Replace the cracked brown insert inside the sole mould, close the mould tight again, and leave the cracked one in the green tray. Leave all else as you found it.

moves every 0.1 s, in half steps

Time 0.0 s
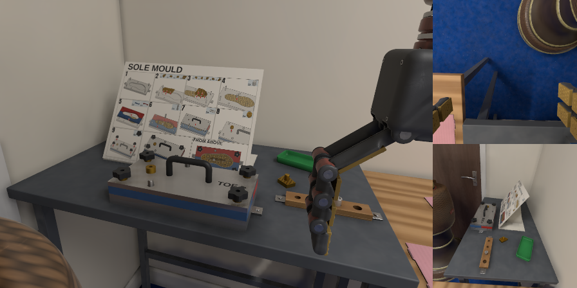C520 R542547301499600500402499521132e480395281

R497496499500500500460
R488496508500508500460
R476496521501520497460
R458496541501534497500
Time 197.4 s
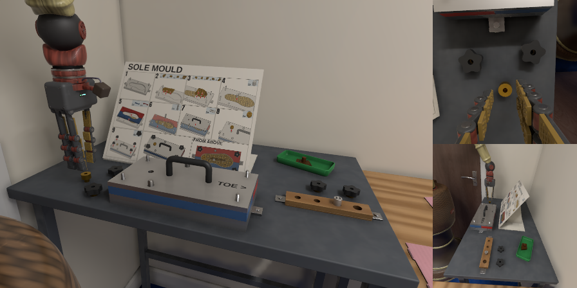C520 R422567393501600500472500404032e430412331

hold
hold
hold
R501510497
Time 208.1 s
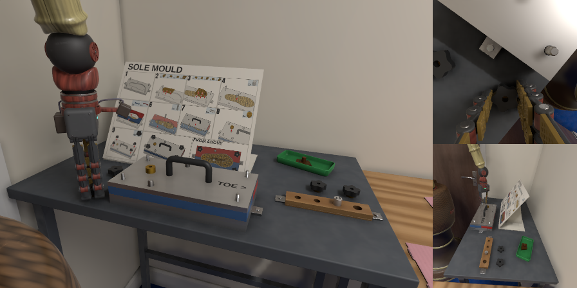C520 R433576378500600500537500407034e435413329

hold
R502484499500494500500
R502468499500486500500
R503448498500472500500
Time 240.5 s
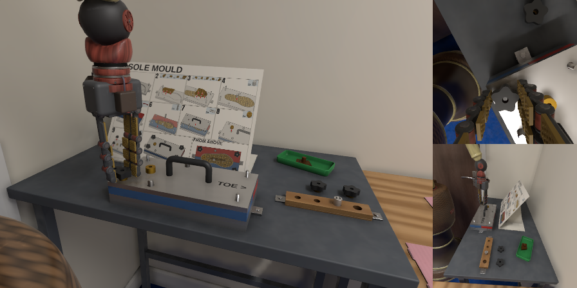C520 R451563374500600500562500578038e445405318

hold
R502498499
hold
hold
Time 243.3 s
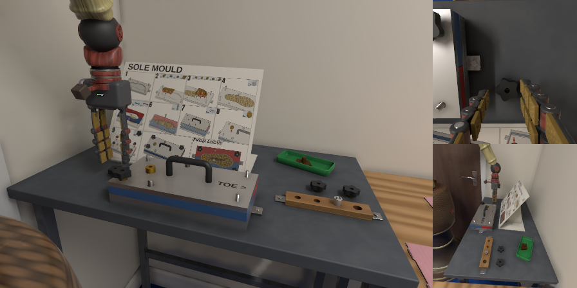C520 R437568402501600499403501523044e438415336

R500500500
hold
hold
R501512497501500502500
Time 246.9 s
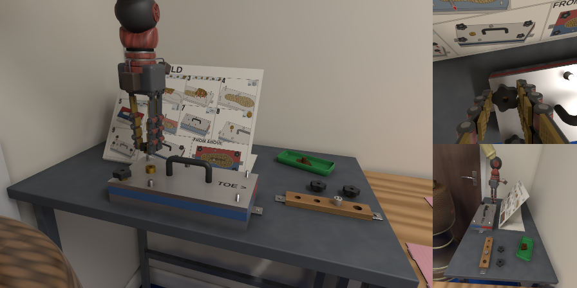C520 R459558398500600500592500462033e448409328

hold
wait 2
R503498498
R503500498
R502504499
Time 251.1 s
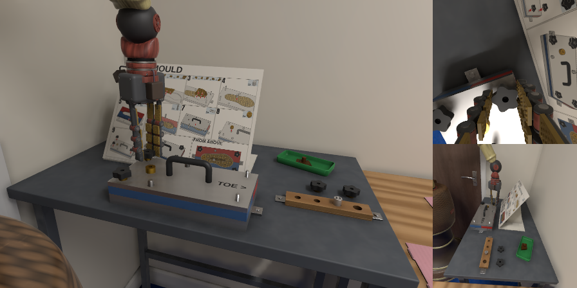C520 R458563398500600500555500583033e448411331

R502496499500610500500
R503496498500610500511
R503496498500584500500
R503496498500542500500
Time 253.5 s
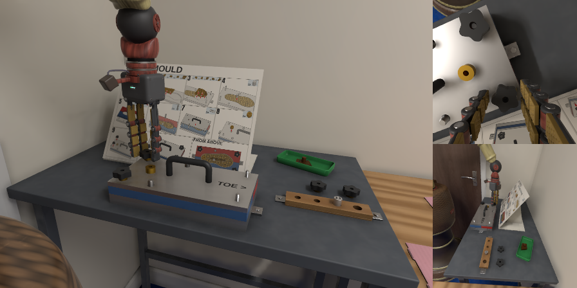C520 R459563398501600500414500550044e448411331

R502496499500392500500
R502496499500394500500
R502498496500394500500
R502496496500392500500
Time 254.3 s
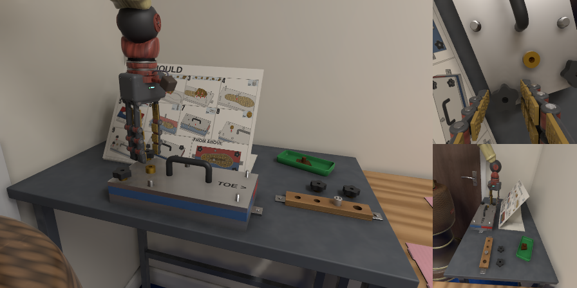C520 R459563398500600500453500412044e448411331

R501496497500392500500
R502496499500392500500
R501496497502392499500
R501498497502392499479
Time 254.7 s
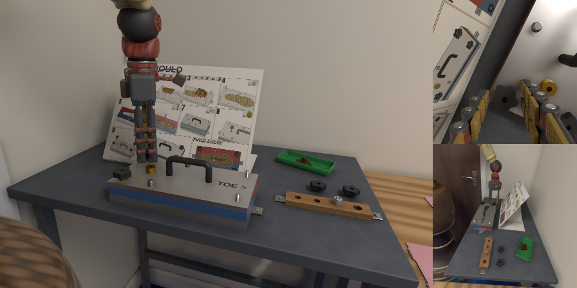C520 R459562398500600500532500405044e448411331

R501498497500392500500
R502496499499400498500
R502496499500438500500
R501496497500478500500
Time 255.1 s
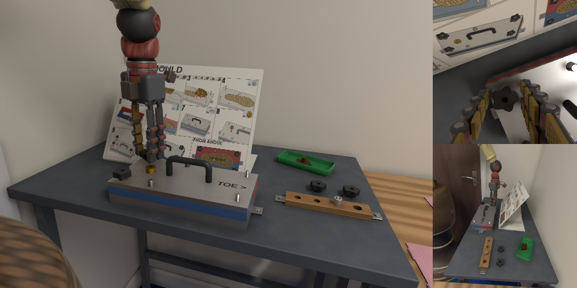C520 R459563398500600500584500445042e448412331

hold
hold
hold
hold
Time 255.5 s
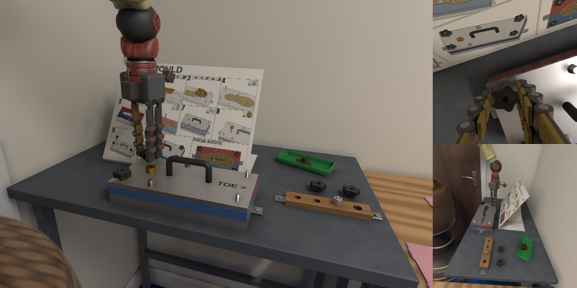C520 R458563398500600500585500447034e448411331

R502496496500546500500
R502498496500592500500
R502498496500612500500
R502498496501614502500
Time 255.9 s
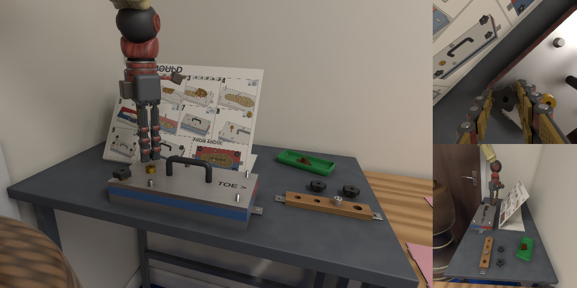C520 R458563398500600500555500416033e448412331

R502498496501612502500
R502496496501612502500
R502496496501614502500
R502496496501614502500
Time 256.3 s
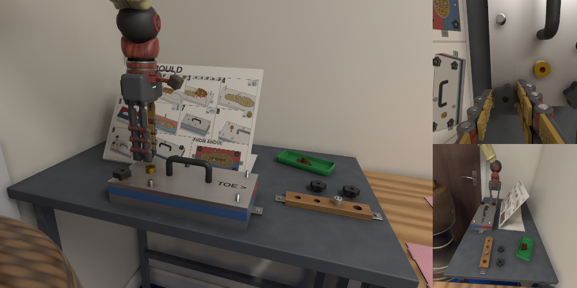C520 R459563398500600500475500403033e448412331

R502496496500612500500
R502496496500612500500
R502496496501612502500
R502496496501612502500
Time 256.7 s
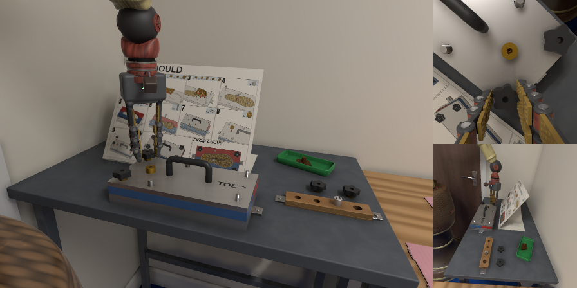C520 R459563398500600500407500463033e448411331

R502496496500612500500
R502496496500612500500
R502496496501612502500
R502496496501612502500
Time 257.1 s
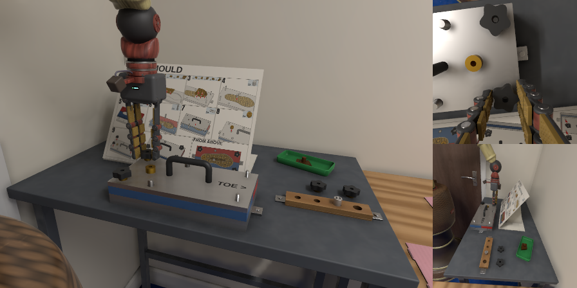C520 R459563398500600500406500535033e448411331

R502496496500612500500
R502496499501612502500
R503496498501612502500
R503496498501612502500
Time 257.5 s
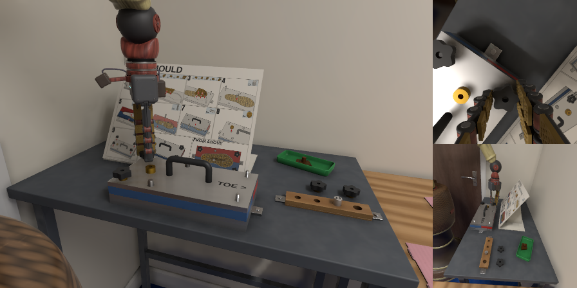C520 R458563398500600500473500596033e448412331

R503496498501612502500
R503496498500612500500
R503496498500612500500
R503496498500604500511
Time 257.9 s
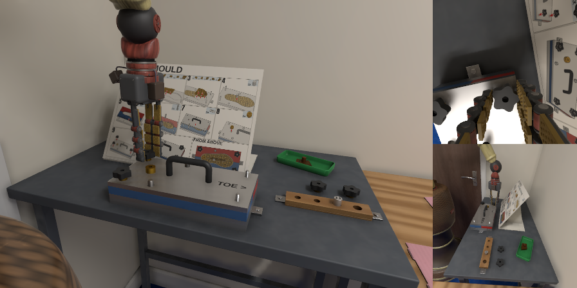C520 R458563398500600500553501585033e448412331

R503496498500568500500
R503496498500528500500
hold
hold
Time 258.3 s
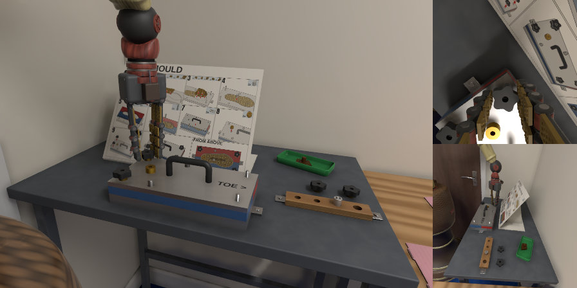C520 R459563398500600500577501564036e448412331

R503496498502500499500
hold
R499498498500500500500
hold
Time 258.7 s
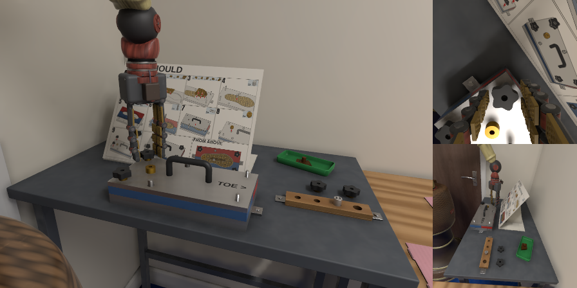C520 R459563397500600500577500564044e448412331

hold
hold
R502496496500454500500
R502496496500406500500
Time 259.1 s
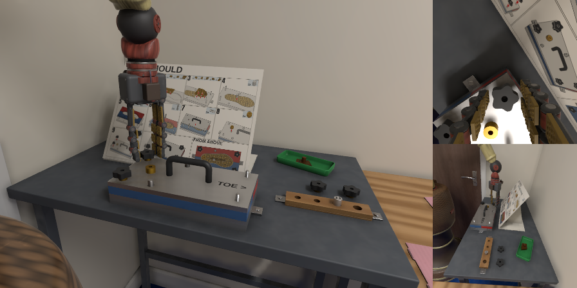C520 R459563398500600500574500567044e448412331

R501496497500388500500
R502496499500388500500
R502496499500388500500
R501498497500388500500
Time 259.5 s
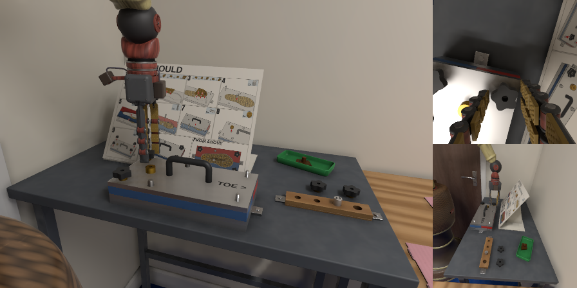C520 R459563398500600500491500600044e448412331

R501498497500388500500
R502496496500388500500
R503496498502388499500
R502496499502388499500
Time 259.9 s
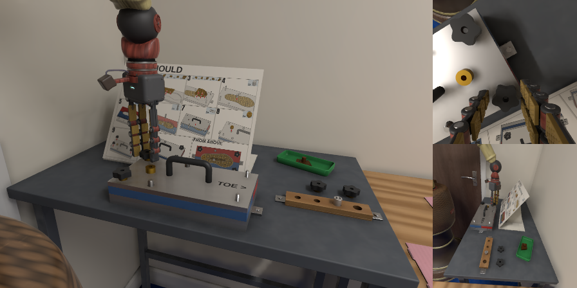C520 R459563398500600500427500568044e448411331

R502498499500388500500
R502498499499388498500
R502498499499390498500
R501496497500390500500
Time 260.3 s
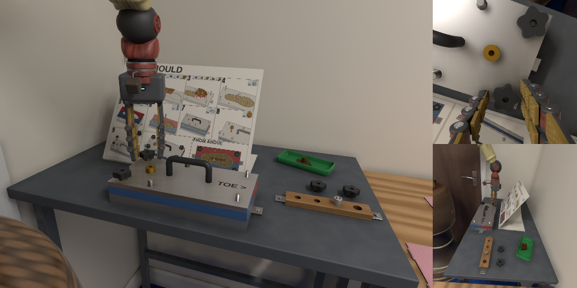C520 R459563398500600500402500481044e448412331

R501496497500388500500
R502496496500388500500
R501496497500388500500
R502496499500388500500
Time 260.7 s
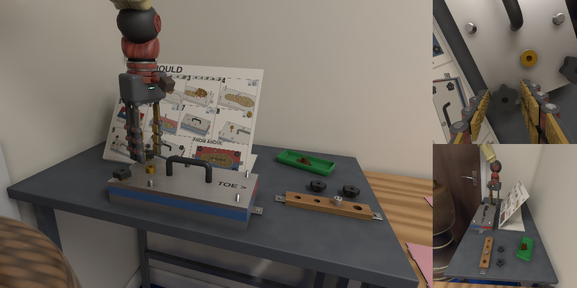C520 R459563398500600500448500414044e448412331

R502498499502388499500
R501498497502388499500
R501496497500388500500
R502496499500388500479
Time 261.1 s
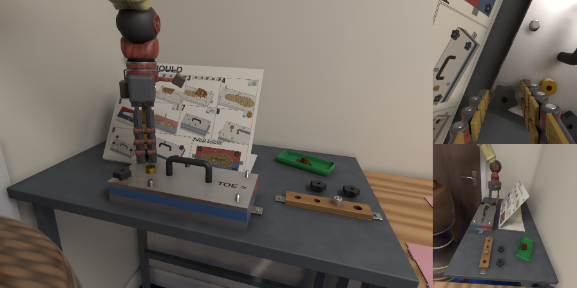C520 R459563398500600500529500404044e448412331

R502498499500388500500
R501498497500396500500
R501496497500434500500
hold
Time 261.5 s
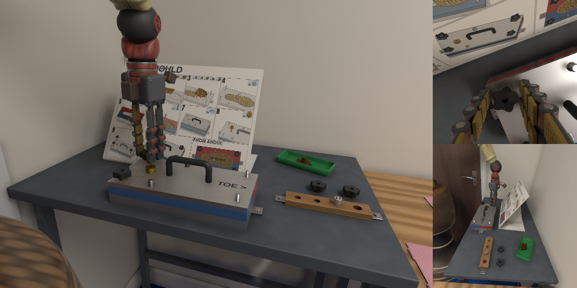C520 R459563398500600500584500446038e448412331

hold
hold
hold
hold
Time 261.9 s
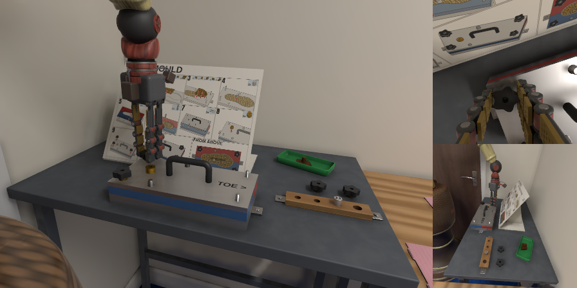C520 R458563398500600500585500447033e448412331

R502496496500546500500
R502496496500592500500
R502496496500612500500
R502496496500614500500
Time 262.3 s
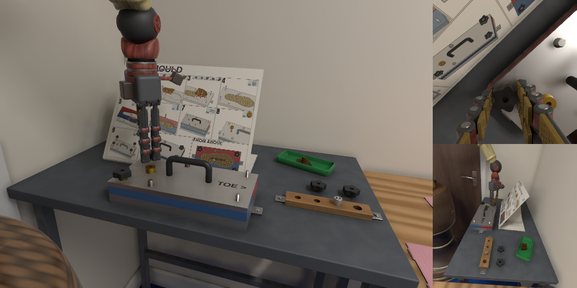C520 R459563398500600500546500411033e448412331

R502496496500612500500
R502496496501612502500
R502496496501614502500
R502496496500614500500
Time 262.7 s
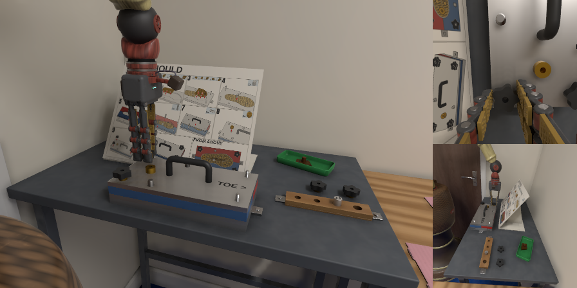C520 R459563398500600500475500403033e448412331

R502496496500612500500
R502496496501612502500
R502496496501612502500
R501496497500612500500
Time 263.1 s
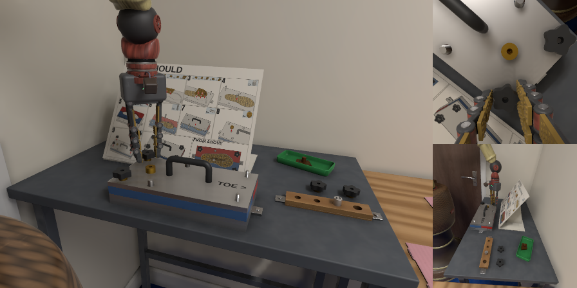C520 R459563398500600500407500463033e448412331

R501496497500612500500
R501496497501612502500
R503496498501612502500
R503496498501612502500
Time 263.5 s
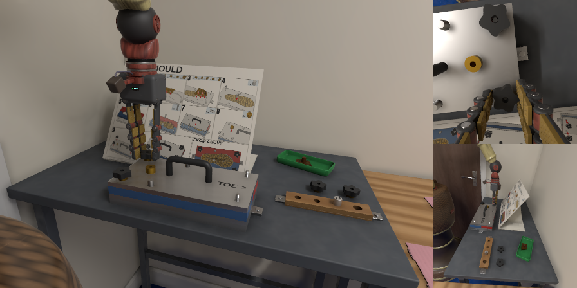C520 R459563398500600500411500545033e448412331

R503496498501612502500
R503496498501610502500
R503496498501610502500
R503496498501612502500
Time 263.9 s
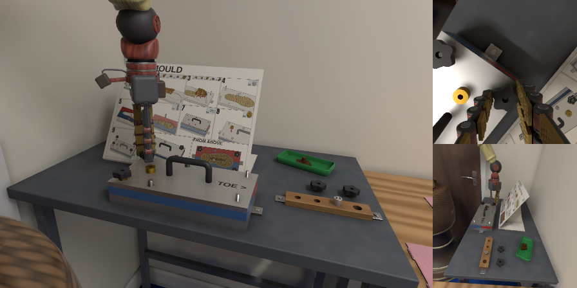C520 R458563398500600499472501596033e448412331

R503496498502612499500
R503496498502612499500
R503496498500612500500
R503496498500604500511
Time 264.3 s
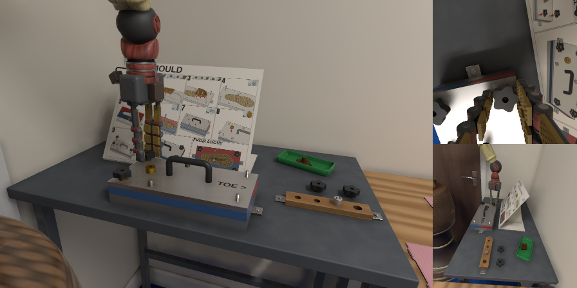C520 R458563398500600499553501585033e448412331

R503496498502568499500
R505496497502530499500
hold
hold
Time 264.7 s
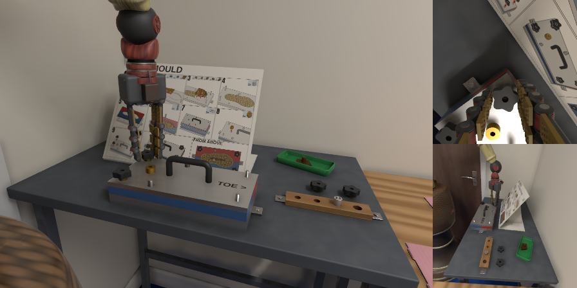C520 R458563398500600500577500564035e448412331

hold
hold
hold
hold
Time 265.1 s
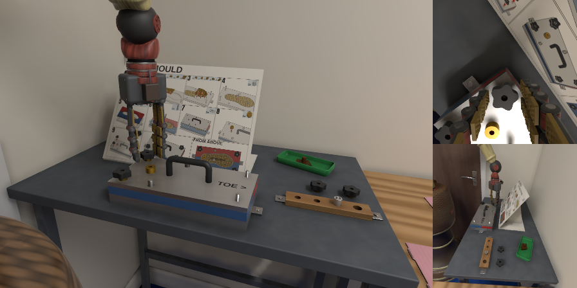C520 R459563398500600500577500564044e448412331

hold
R501496497500454500500
R501496497500408500500
R502496499500388500500
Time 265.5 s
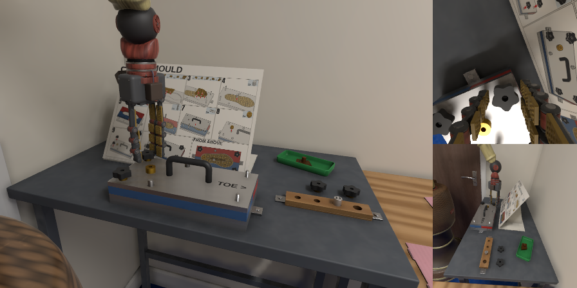C520 R459563398500600500552500586044e448412331

R502498499500388500500
R501498497500388500500
R502498496500388500500
R503496498500388500500
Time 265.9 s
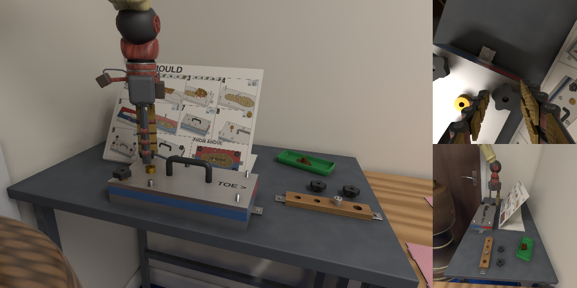C520 R459563398500600500481500598044e448412331

R502496499500388500500
R502496499500388500500
R501496497499388498500
R501496497499388498500
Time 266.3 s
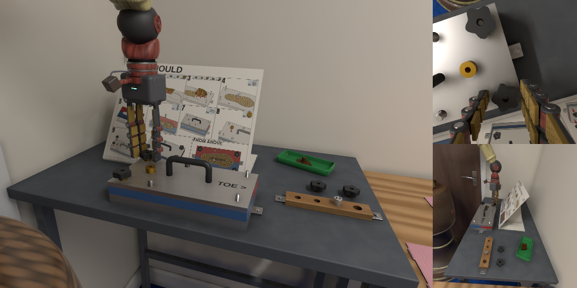C520 R459563398500600500409500542044e448412331

R501498497500388500500
R502498499500388500500
R503498498500390500500
R502496499500388500500
